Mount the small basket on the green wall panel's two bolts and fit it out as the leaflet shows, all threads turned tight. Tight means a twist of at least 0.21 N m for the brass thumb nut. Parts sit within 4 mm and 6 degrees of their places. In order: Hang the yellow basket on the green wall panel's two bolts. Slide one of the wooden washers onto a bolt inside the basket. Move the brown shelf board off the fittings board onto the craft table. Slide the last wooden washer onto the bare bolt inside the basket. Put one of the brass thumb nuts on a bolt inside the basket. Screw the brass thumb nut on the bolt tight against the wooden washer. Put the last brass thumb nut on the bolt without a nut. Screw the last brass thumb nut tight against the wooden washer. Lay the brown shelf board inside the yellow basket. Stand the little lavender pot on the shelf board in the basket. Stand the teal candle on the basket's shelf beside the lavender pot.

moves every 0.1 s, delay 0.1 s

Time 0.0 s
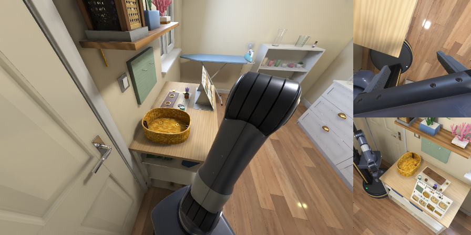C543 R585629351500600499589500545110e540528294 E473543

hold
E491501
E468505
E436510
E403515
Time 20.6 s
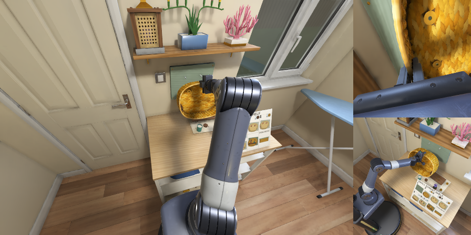C543 R545594446478534591508594467008e542540316 E486543

R498487519512498503500
R498483524515497504500
R498481527517497504500
R498482528516498504500
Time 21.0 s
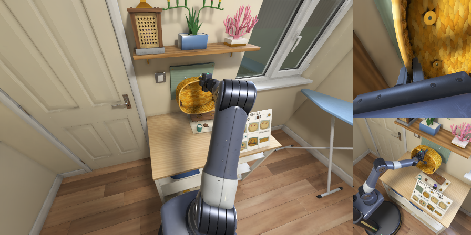C543 R544589454473518595505598483008e544544323 E486543

R496488525510498503500
R495494519504499501500
R495496513
R496498509
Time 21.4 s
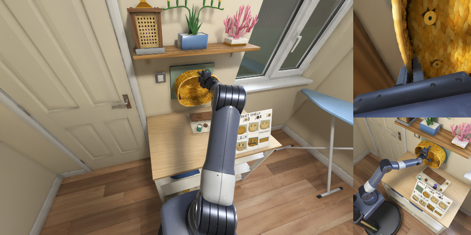C543 R543584465470502596501600498008e545553331 E486543

hold
hold
R500498499
hold
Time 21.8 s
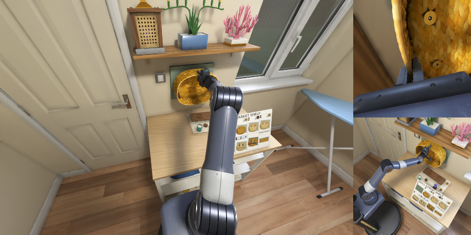C543 R542584468471502596501600498008e545555333 E486543

R500498500
R499498505
R497499511
R496499513501500501500
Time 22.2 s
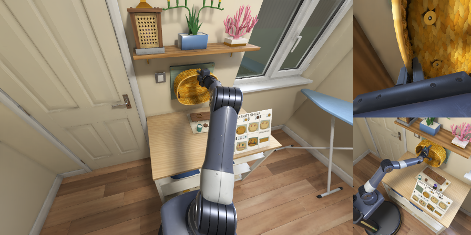C543 R542584469471502596501600498008e545556334 E486543

R497499511
R498498508501500500500
R498498505
R499498502
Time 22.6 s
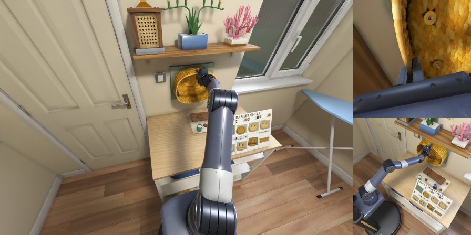C543 R541585475470501596501600499008e544561338 E486543

hold
hold
R499499501500500500540
R499499501500500500540
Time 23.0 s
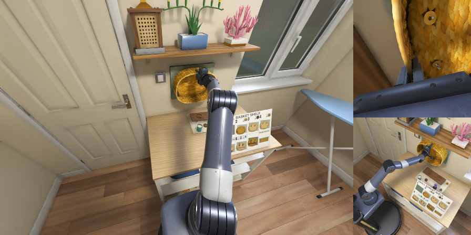C543 R541584475470502596501600499008e544561339 E486543

R499500501501500500540
R500500499501500500535
hold
hold
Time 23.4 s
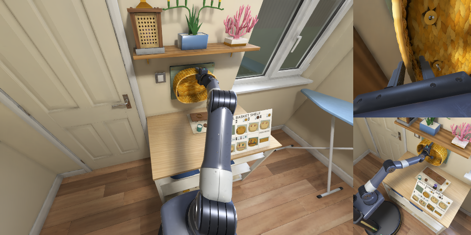C543 R540585476470501596501600499039e544562339 E486543

hold
hold
R502499493
R504498485
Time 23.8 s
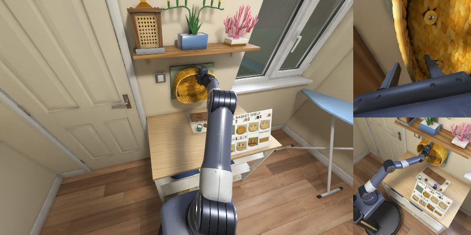C543 R540585475470501596501600499056e544561339 E486543

R506498474
R509498465
R509498465
R507499474
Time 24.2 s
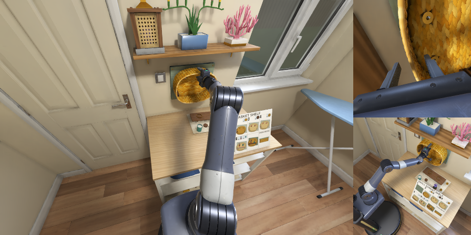C543 R542584467470501596501600499056e545553332 E486543

R504500484
hold
hold
hold
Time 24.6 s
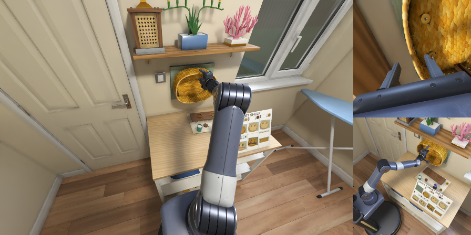C543 R545584458470501596501600499056e545548327 E486543

hold
hold
B500495500
B500487500
B501477500
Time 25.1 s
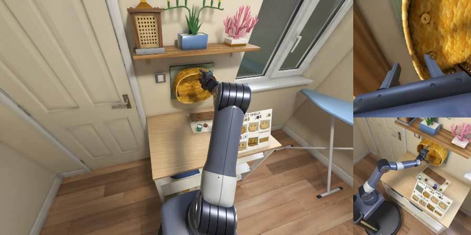C543 R545584458470501595501600499056e546548327 E486543

B501468500
B501460500
B501453499
B501446499
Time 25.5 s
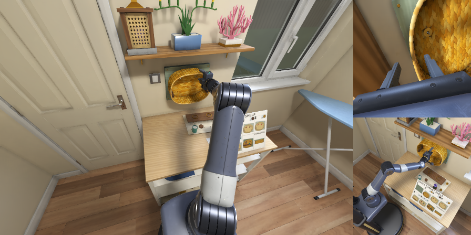C543 R545584458470501596501600499056e548548327 E486543

B501441499
B501437500
B501434500
B501432499
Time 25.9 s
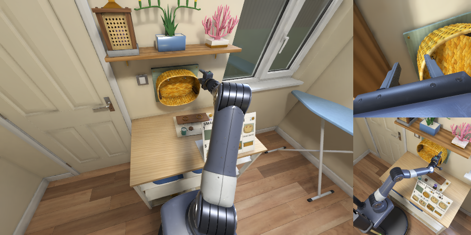C543 R545584458470501596501600499056e549548328 E486543

B501432499
B501432499
B501434500
B501439499
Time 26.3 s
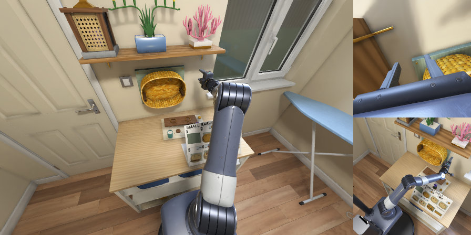C543 R545584458470501595501600499056e546548327 E486543

B501443499
B501450500
B501455500
B501464499
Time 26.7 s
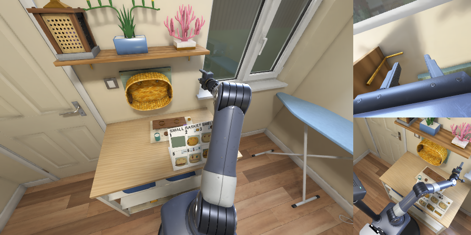C543 R545584458470501595501600499056e545548327 E486543

B501472500
B501481500
B500491500
hold
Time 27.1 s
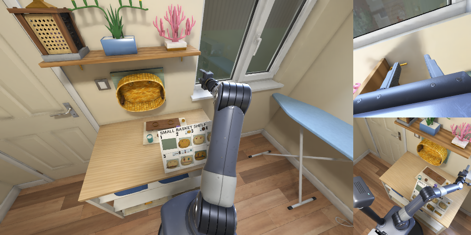C543 R544584458470501595501600499056e545548327 E486543

hold
hold
hold
hold
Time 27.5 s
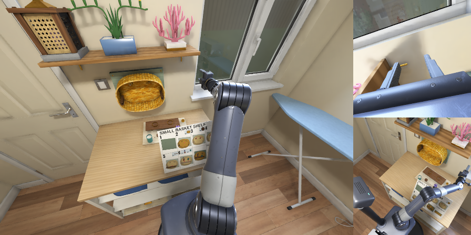C543 R545584458470501595501600499056e545548327 E486543

hold
R495505496499498495497
R488513494497496490500
R480522491496494484500
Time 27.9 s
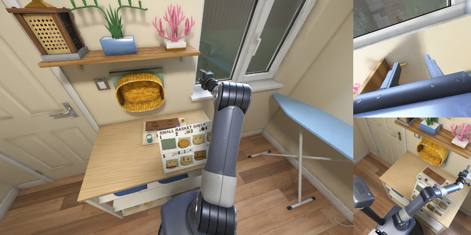C543 R544585458469503595504600498053e545548327 E486543

R474530488495491478500
R470536485494488474500
R467538483493487473500
R467539482494485472500
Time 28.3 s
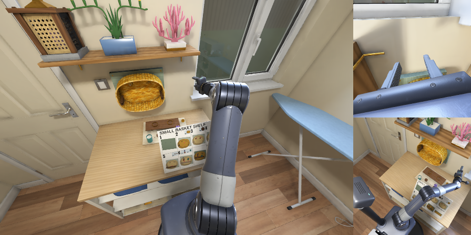C543 R535596454462518591530595494053e543547326 E486543

R467540481495483472500
R468541481495483473500
R467541481495482474500
R468540480495480474500
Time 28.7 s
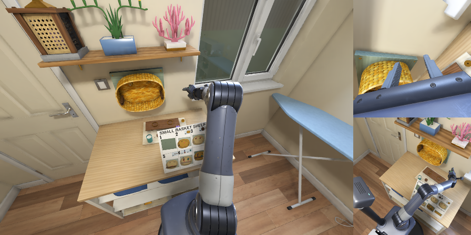C543 R519616446455546576571571500053e538548327 E486543

R469540479495479475500
R468540479496478476500
R468541479496477476500
R468541478495476477500
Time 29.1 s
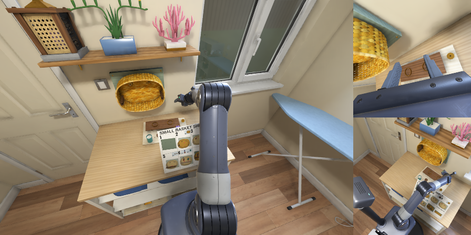C543 R504634437455568558589540522053e531550330 E486543

R468540477495476478500
R469541476495475479500
R469540477495475480500
R469540476494474480500
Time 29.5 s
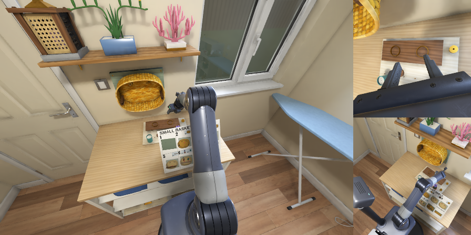C543 R490652428463585537584513553053e522556335 E486543

R470539476493474480500
R470539476493475481500
R470539476492475482500
R473535477492477485500
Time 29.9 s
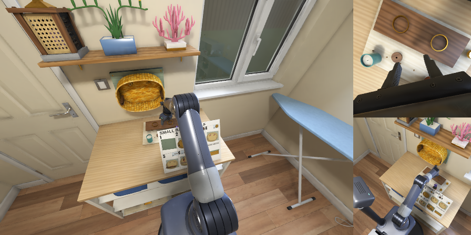C543 R477670418481597516558498581053e509567340 E486543

R477530480493480487500
R484521485495485491500
R489514489496490494500
R495506494
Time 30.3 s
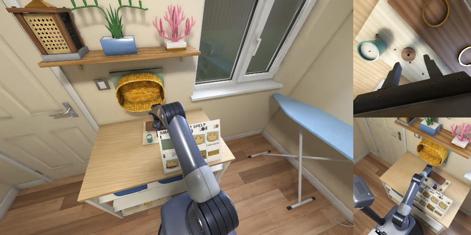C543 R466683409498600502531499595053e498580343 E486543

hold
R501499499500500500500
hold
R501500500
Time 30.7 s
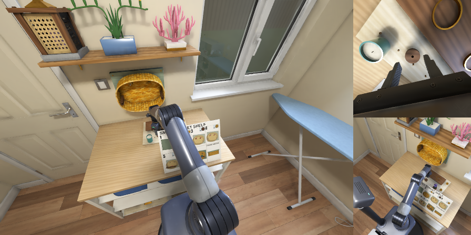C543 R465685408500600500527500596053e496582343 E486543

R502506500
R503513499
R503518499
R502521499
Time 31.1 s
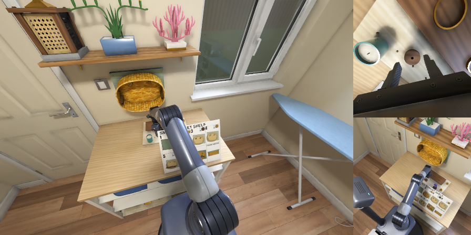C543 R465689408500600500527500596053e496584344 E486543

R501518500
R501512500
R501505499
R501501499
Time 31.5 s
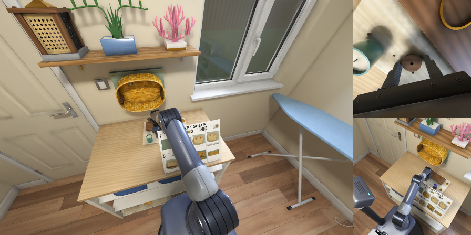C543 R466696408500600500527500596053e495589345 E486543

hold
hold
R501499499500500500460
R501499499500500500460
R501499499500500500460
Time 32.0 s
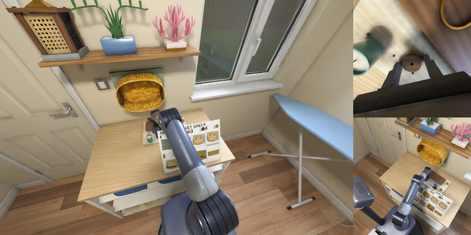C543 R466697408500600500527500596053e495589345 E486543

R501499500500500500460
hold
hold
R500494499
